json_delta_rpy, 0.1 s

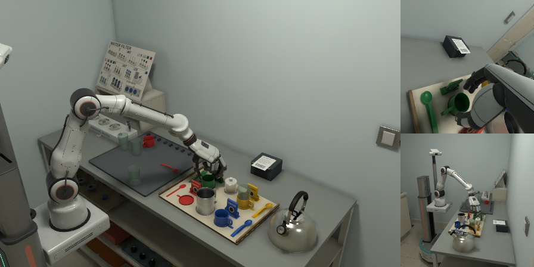R 625 -296 85, 0 1 -100, 57 -82 -1, 69, tips 21 21 177, 34 111 178, 9 112 178, -14 56 92, -30 56 84. Base. Camera -514 -1250 1113, 66 58 -48, 66 -75 -1

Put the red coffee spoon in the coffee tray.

{"arm": {"position": {"x": 0.2, "y": -0.1, "z": 2.2}}}
